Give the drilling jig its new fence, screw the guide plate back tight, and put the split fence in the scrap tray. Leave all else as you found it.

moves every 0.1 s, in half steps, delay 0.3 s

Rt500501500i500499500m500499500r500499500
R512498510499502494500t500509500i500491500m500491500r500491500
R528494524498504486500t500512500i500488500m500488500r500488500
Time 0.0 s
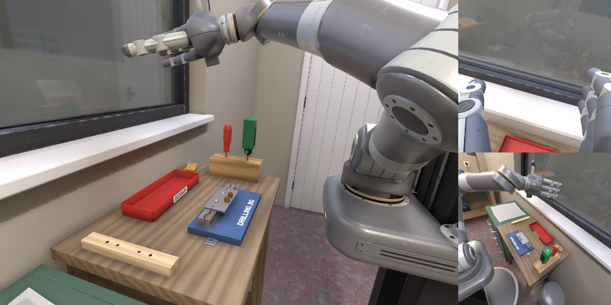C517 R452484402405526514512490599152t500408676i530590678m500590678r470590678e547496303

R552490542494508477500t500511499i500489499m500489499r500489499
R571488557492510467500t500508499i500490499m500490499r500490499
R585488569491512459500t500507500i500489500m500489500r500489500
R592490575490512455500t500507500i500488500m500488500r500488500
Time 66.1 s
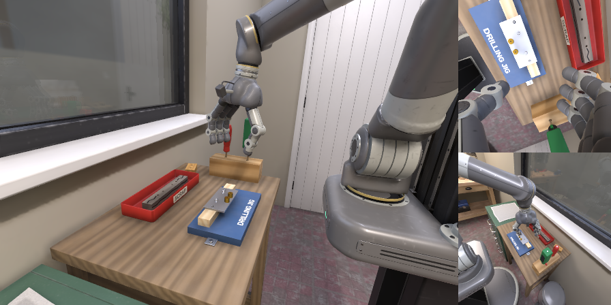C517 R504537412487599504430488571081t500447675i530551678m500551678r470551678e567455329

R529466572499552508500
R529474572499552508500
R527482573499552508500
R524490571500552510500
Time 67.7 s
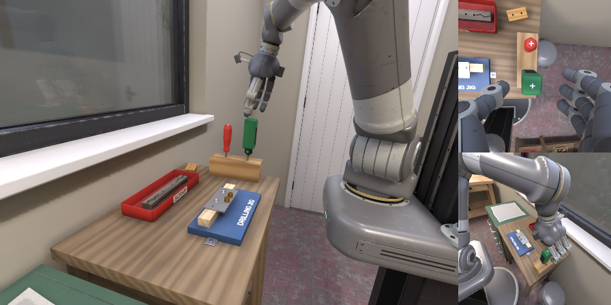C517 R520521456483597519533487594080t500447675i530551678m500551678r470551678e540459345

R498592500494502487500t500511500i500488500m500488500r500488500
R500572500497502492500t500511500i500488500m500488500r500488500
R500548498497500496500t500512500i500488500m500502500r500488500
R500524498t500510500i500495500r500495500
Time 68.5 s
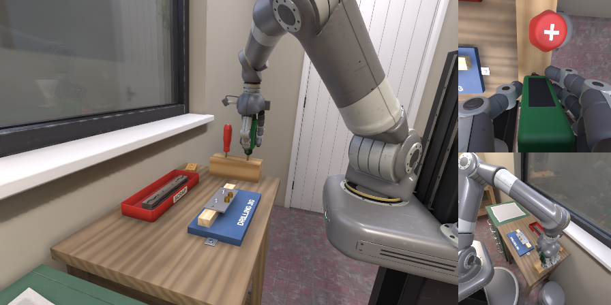C517 R519551455503600507532492594039t500472676i530523678m500534678r470524678e527465353

Rt500517494i500493498m500490498r500493498
Rt500515495i500495499m500488498r500496499
Ri500498500m500485497r500499500
hold
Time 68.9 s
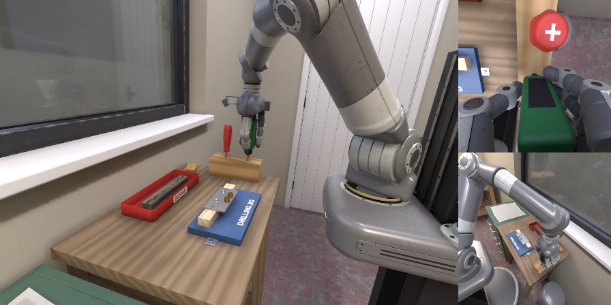C517 R519551455502600508532492594037t500472675i530520677m500532678r470520677e527465353

hold
R500482500
R500462500
R502438500t500516495i500497499m500483496r500497499
R502422500t500514495i500498499m500485496r500498499
R500422500t500516494i500497499m500483496r500497499
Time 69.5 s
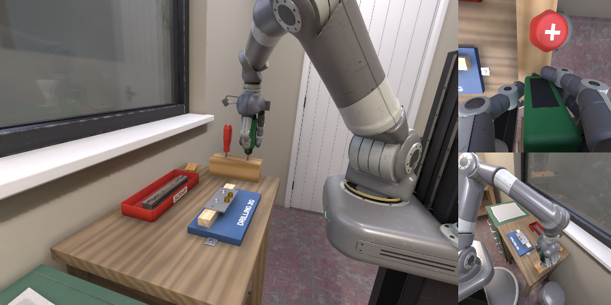C517 R519550455502600508532492594037t500474675i530518677m500534679r470518677e527465353

R498436498t500518493i500496498m500482495r500496498
R493456483t500520492i500495498m500481495r500495498
R487472462e508510464
R476486429t500521492i500496499m500479495r500495499e507524436
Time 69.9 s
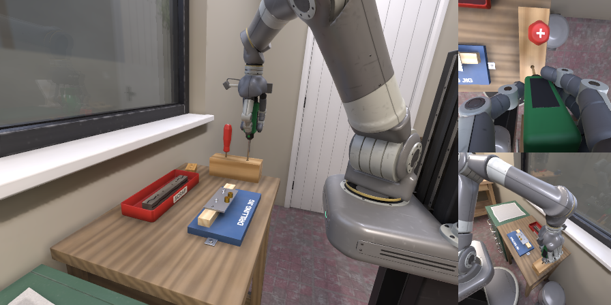C517 R519535455502600508533492594036t500474675i530517677m500534679r470518677e533460352

R465500403502498498500e516532416
R461506389e522538407
R458506385
R456506386
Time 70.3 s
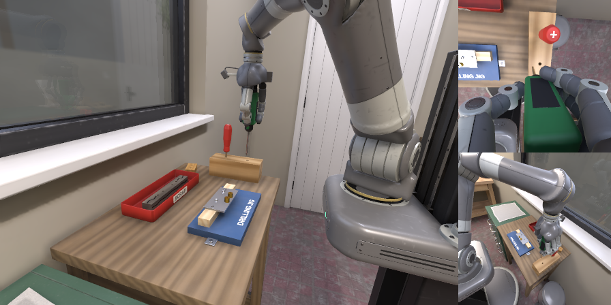C517 R516528446502600508533492594036t500475675i530516676m500534679r470517676e536462344

R454506386498498500500
R452506387
R450508389
R453510394
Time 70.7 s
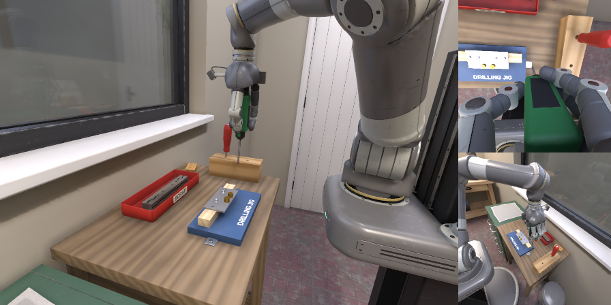C517 R507530421503600510532490594036t500475675i530515676m500534679r470516676e542472324

R459512404i500498500m500478494r500497499
R472522434
R484530468
R492520491
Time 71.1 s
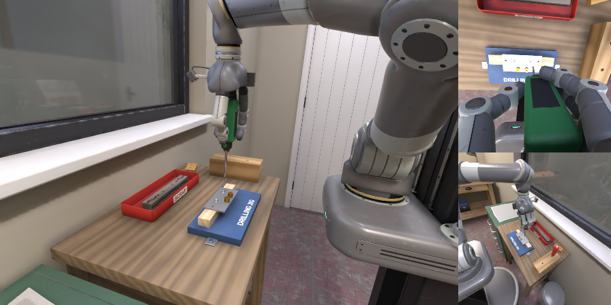C517 R497532397503599510531490595036t500475675i530515676m500534679r470516676e550481310

hold
R502498500
hold
R500500500
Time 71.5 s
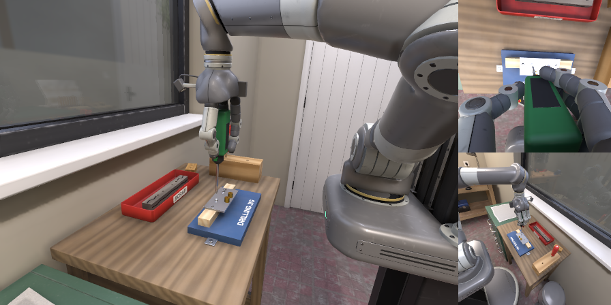C517 R493537387503600509531490595036t500475675i530516676m500534679r470516676e552487305

R500508500500502500500
R500516500
R498516500
R500512502m500477493r500498500
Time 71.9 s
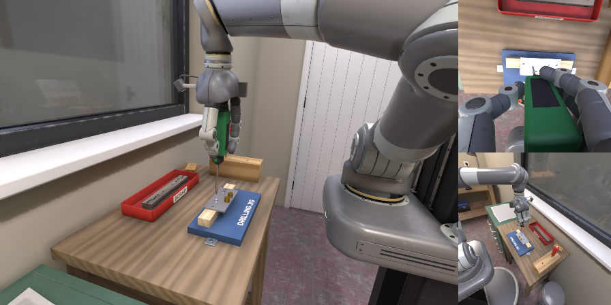C517 R493537387502600509531491595036t500475675i530516676m500534679r470516676e552486305

R500514500
R500518500e491518495
R500518500
Ri500495498m500482497r500495498
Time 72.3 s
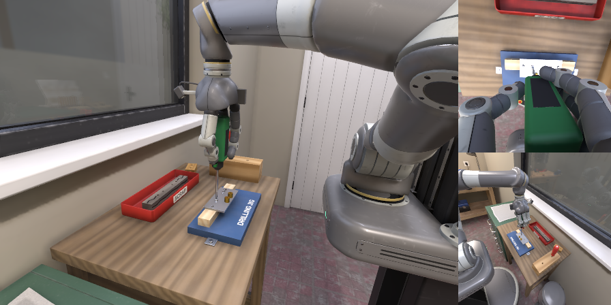C517 R493541387503600509532491594036t500475675i530515676m500534678r470516676e551489304

hold
hold
hold
hold
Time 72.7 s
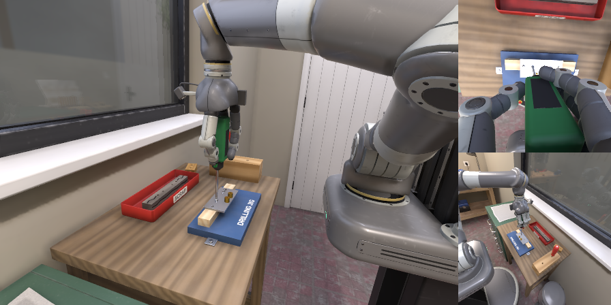C517 R493541387502600509532491594036t500476674i530514676m500535678r470516676e550490304

R500514502
R500512502
hold
hold
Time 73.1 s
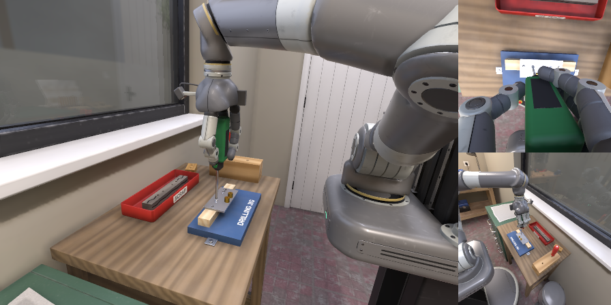C517 R493541387502600509532491594036t500476674i530513675m500535678r470515676e550490304

hold
hold
R500512502
hold
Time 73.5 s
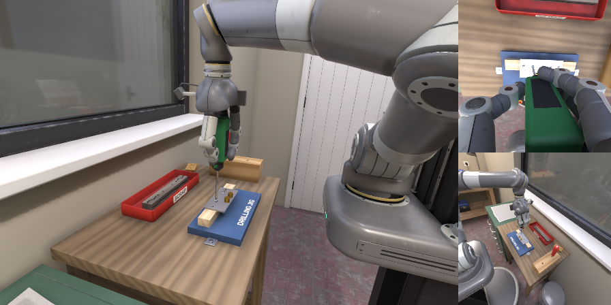C517 R493541387502600508532491594036t500476674i530513675m500535678r470515676e550490304

hold
R500512502
hold
R500512502
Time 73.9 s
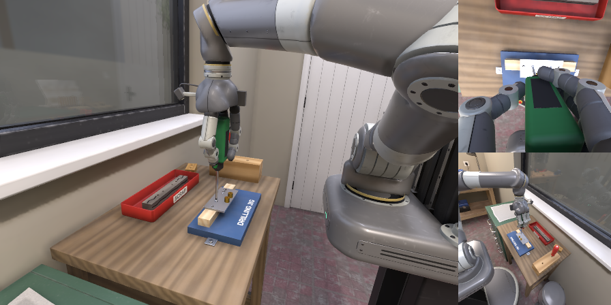C517 R493542387502600508532491594036t500476674i530513675m500535678r470515676e550490304

hold
R500512502
hold
R500512500
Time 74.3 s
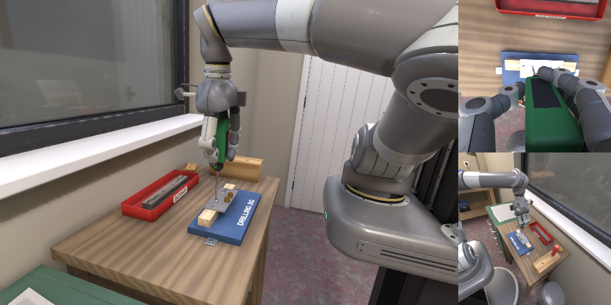C517 R493542387502600508532491595036t500476674i530513675m500535678r470515676e550490304

hold
R500512502
hold
R500512502500502500500
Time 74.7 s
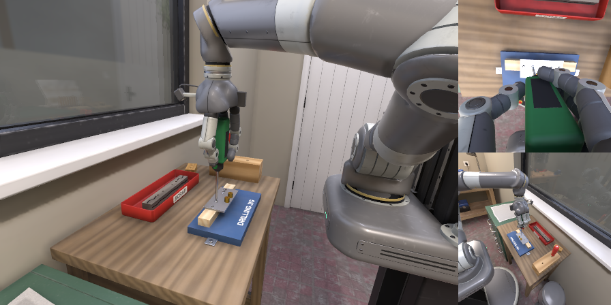C517 R493542387502600508532491594036t500476674i530513675m500535678r470515676e550490304

hold
hold
R500514502
hold
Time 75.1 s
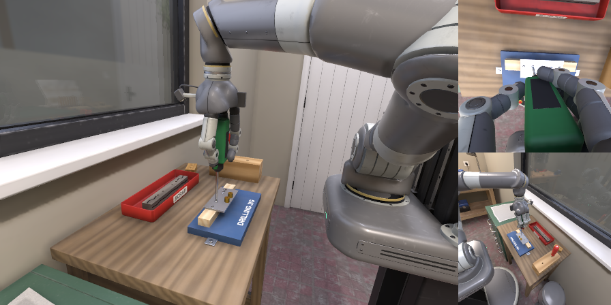C517 R493542387503600508531492595036t500476674i530512675m500535678r470515676e550490304

R500512502
hold
hold
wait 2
R500504502500498500500
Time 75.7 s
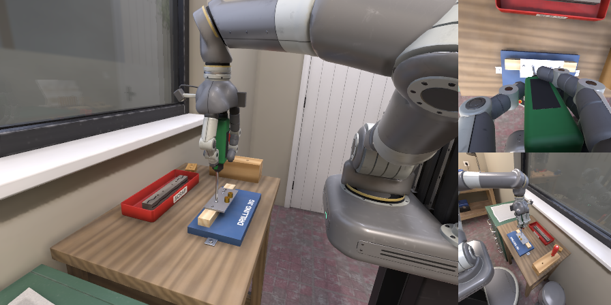C517 R493542387503600508530492595036t500476674i530511675m500535678r470513675e550490304

R500494502500492500500
R500486502
R503480504
R506480513502504500500t500520492i500497499m500480495r500497499
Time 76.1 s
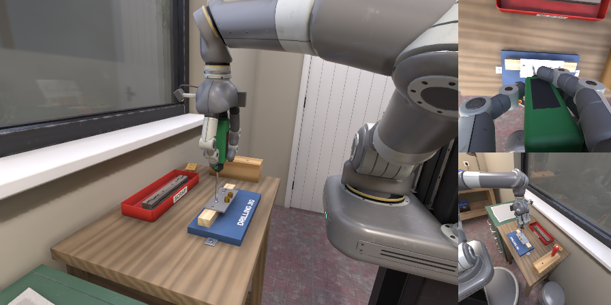C517 R493542387503600508529492595036t500476674i530512675m500535679r470513675e550489305

R509484527502506500500
R513488540500506500500
R516490548500506500500
R515494542
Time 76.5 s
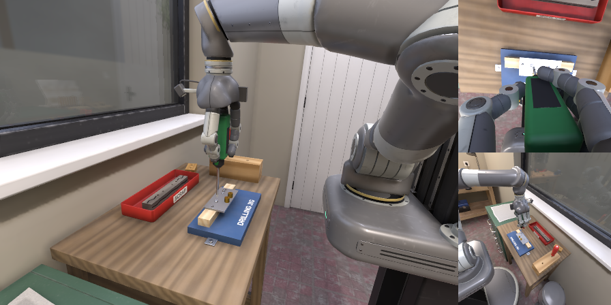C517 R493539388503600508528491596036t500476675i530512675m500535679r470513675e551487306

R511498529500502500500
R507498515t500519493m500480496r500499500
hold
hold
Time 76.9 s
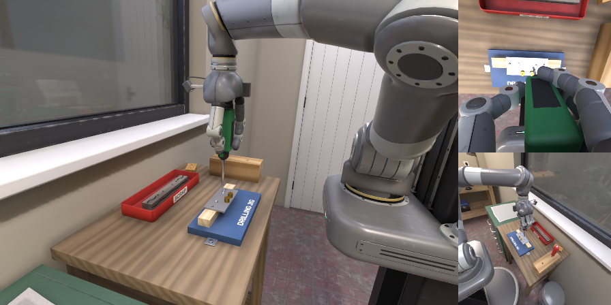C517 R496537398503600508532491594036t500476675i530512675m500535679r470513675e547483310

hold
R500506498
R500514498500502502500t500518493i500498499m500481496
R500516498t500517493
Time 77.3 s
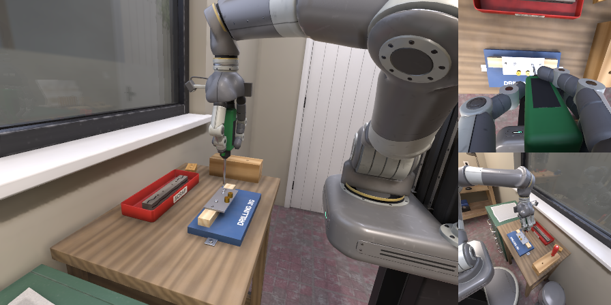C517 R497537399503600508532492594036t500476675i530512675m500535679r470513676e546483311

R500512500r500499499
R498518500498500500500
R498526500
R498526500
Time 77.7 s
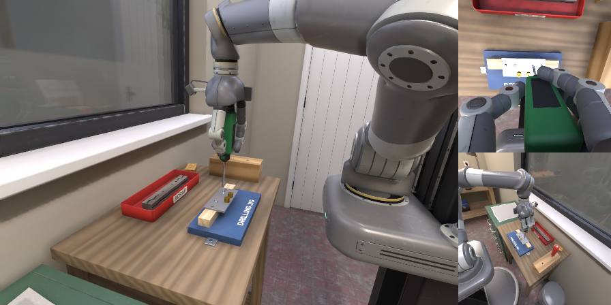C517 R497540399502600508533492594036t500476675i530512675m500535679r470513676e546484310

R500524498t500518493m500480496r500497499
Rt500519493m500479496
Ri500498500
hold
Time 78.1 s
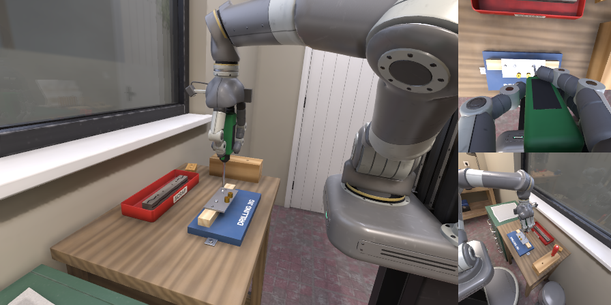C517 R497541399502600508533492594036t500477674i530511675m500536678r470513675e545485310

hold
hold
R500516500
R500510502
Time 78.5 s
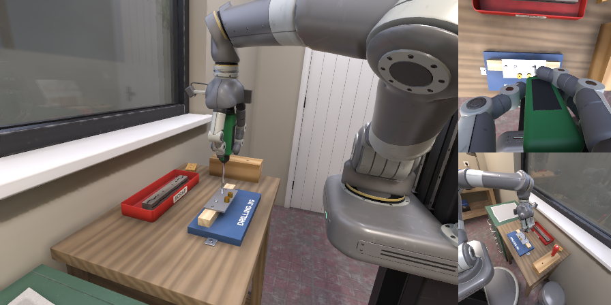C517 R497541399501600508533492594036t500477674i530511675m500536678r470512675e545485310

R501510504
R501510504
R501512504
Rt500518494i500499500r500499500
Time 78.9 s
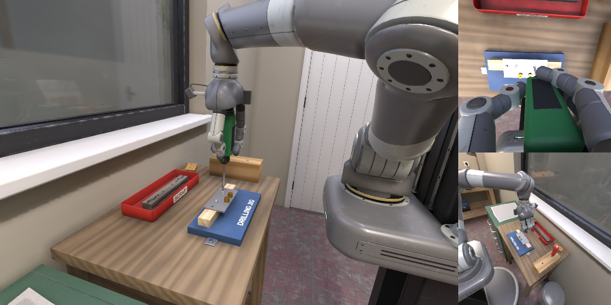C517 R497542399502600507533493594036t500477674i530511675m500536679r470512675e545485310

hold
hold
hold
R501512504
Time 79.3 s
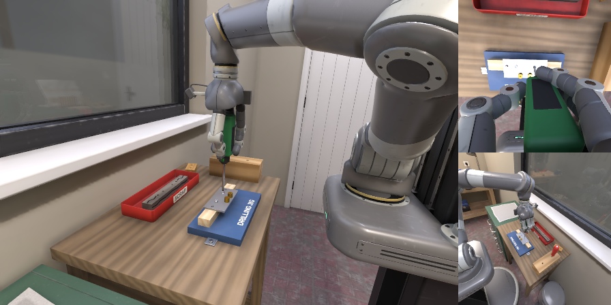C517 R497542399502600506533493594036t500477674i530511675m500536679r470512675e545485310

Rt500517494i500500499m500480496
R500512502
R500512502
hold
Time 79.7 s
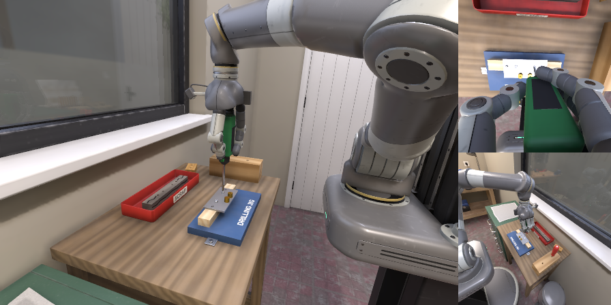C517 R497542399502600506533494594036t500477674i530511675m500536679r470512675e545485310

R501512504
hold
hold
R500512502
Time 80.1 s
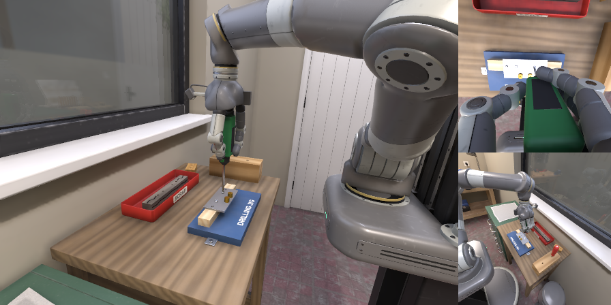C517 R497542399502600506533493594036t500477674i530511674m500536679r470512675e545485310

hold
R503512504
hold
R501512504
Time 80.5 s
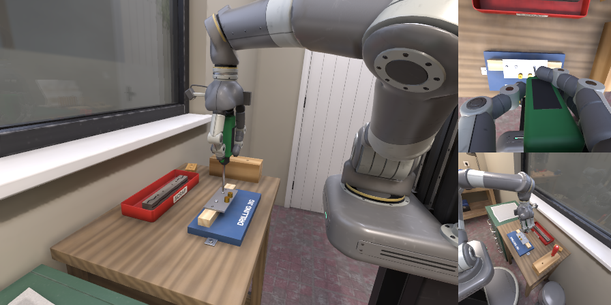C517 R497542399502600506533494594036t500477674i530511674m500536679r470512675e545485310

hold
R500512502
hold
hold
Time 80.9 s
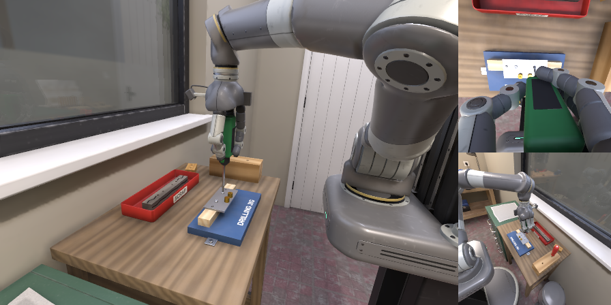C517 R497543399502600506533494594036t500477674i530511674m500536679r470512675e545485310

hold
R501514504t500518493i500501501r500498499
hold
hold
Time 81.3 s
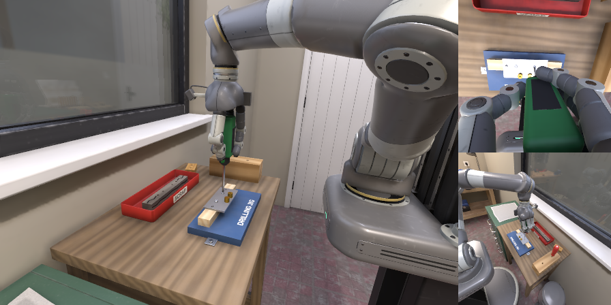C517 R497543399502600506532494595036t500477674i530510674m500536679r470512675e545485310

hold
hold
R500512502
hold
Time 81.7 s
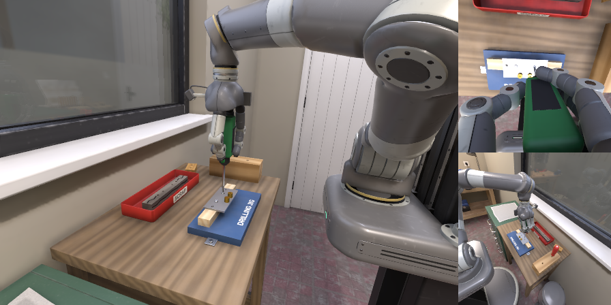C517 R497543399502600506531494595036t500477674i530510675m500536679r470512675e545484310

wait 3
R501504504504496499500
R501494504504490499500
R503486504502492500500t500517494i500499500r500499500
R503478504504500499500
R503462508504508499500
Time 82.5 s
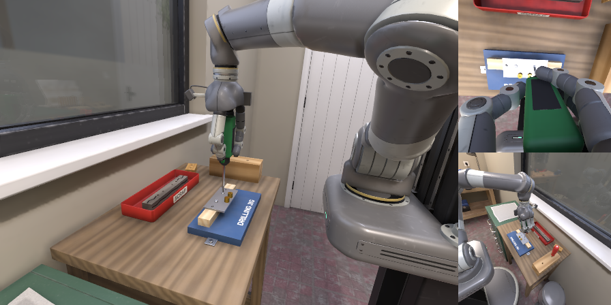C517 R497543399502600506529493595036t500477674i530511675m500536679r470512675e546484310

R507454517502514500500t500516494i500499500
R524462555t500515495i500500499m500481496r500500499
R542476588500504500500t500514495
R549484607t500513495i500501500r500501500
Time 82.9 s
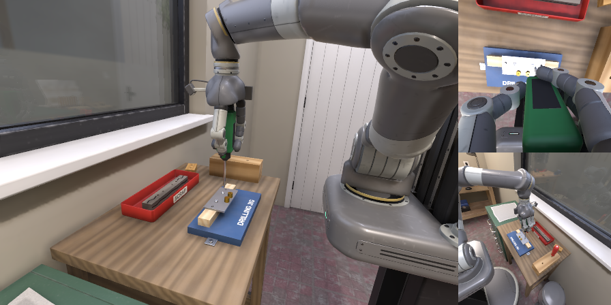C517 R497538400502600507528492596036t500477675i530511675m500536679r470512675e547481311

R552486613
R548492613
R546496614m500481496
R541500611e466470585
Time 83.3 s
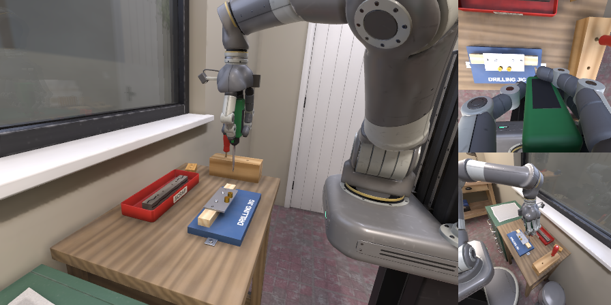C517 R505532417503600507533492594036t500477675i530511675m500537679r470513675e543473322

R536504601
R526504579
R519502553
R509500527
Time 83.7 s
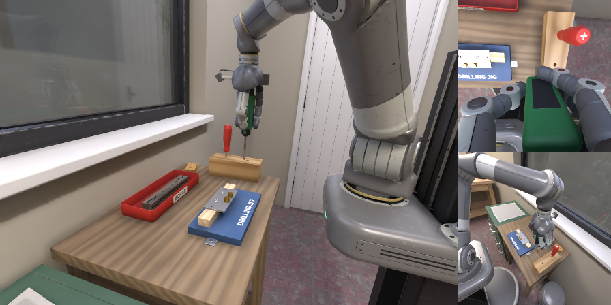C517 R515531442503600506533493594036t500477675i530512675m500537679r470513675e536463341

hold
hold
hold
R500504500499496504500
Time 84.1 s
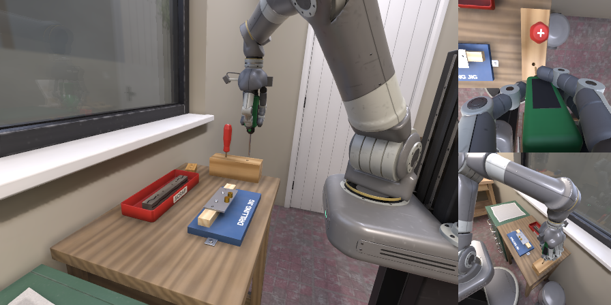C517 R519532455503600507533493594036t500477675i530512675m500537679r470513675e533460353

R500510500495494507500
R502512500495496505500
R500514500
R500518498
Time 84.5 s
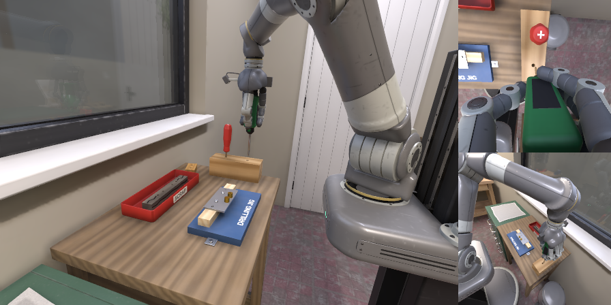C517 R519532454501600507531493595036t500477675i530512675m500537679r470513675e534460352

R500526498
R500542500
R500556500
R500558500
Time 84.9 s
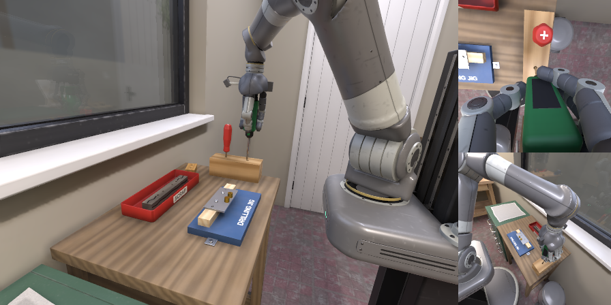C517 R519536454499600504530496595036t500477675i530512675m500537679r470513675e534459354

R500548500
R500526500
R500508500
hold
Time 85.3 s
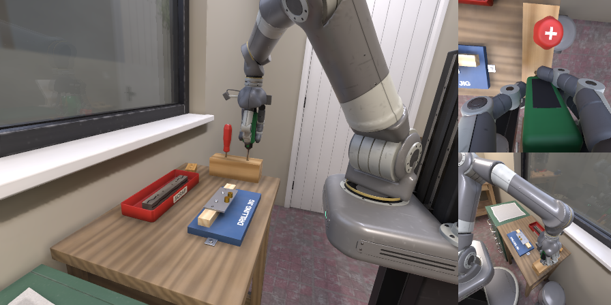C517 R519548454499600504530496595036t500477675i530512675m500537679r470513675e530462355

hold
R500498500t500506498m500491499
Rt500501500m500499500
Rt500498500i500502500m500501500r500502500
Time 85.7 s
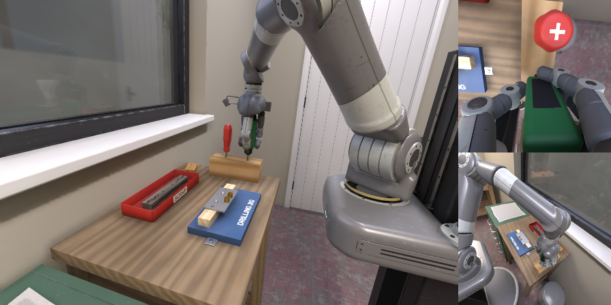C517 R519552454499600504530496595036t500477675i530512675m500537679r470513675e528463355

Rt500497500i500503500m500502500r500503500
Rt500496500i500505500m500503500r500505500
Rt500491500i500513501m500507499r500513501
Rt500484500i500526502m500515498r500525502
R500500502i500527503m500515498r500527503
R501504506498500500500t500490500i500528502m500512498r500528502
